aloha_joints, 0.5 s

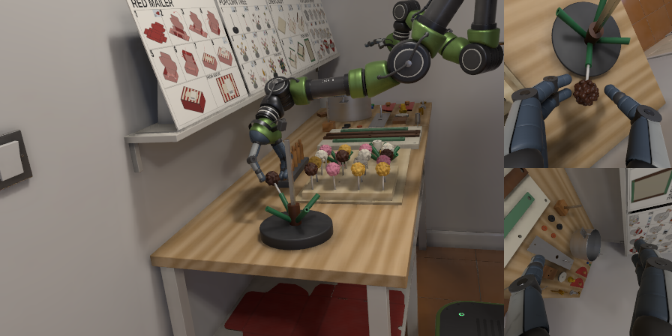R joints 37 -3 129 0 -107 0, 458 -506 308, 68 -52 -52, 41 -31 86, 126, tips 0 -75 146, 12 74 147, -12 74 147. L joints 3 27 60 -55 -72 -126, 618 393 125, -21 38 -90, 60 78 19, 48, tips 0 33 146, 12 -32 146, -12 -32 146. Torso joints 799. Base. Camera 191 1496 507, 38 -88 -29, -92 -36 -12
[0.060, 0.464, 1.049, -0.953, -1.261, -2.208, 0.38, 0.000, 0.033, 0.146, 0.012, -0.032, 0.146, -0.012, -0.032, 0.146, 0.650, -0.056, 2.255, 0.002, -1.866, 0.004, 1.00, 0.000, -0.075, 0.146, 0.012, 0.074, 0.147, -0.012, 0.074, 0.147, 0.799, 0.000, 0.000, 0.000]

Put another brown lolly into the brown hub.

[-0.046, 0.242, 1.518, -0.864, -1.430, -2.298, 0.41, 0.000, 0.035, 0.145, 0.012, -0.034, 0.146, -0.012, -0.034, 0.146, 0.651, -0.057, 2.257, 0.002, -1.867, 0.003, 1.00, 0.000, -0.075, 0.146, 0.012, 0.074, 0.147, -0.012, 0.074, 0.147, 0.799, 0.000, 0.000, 0.000]
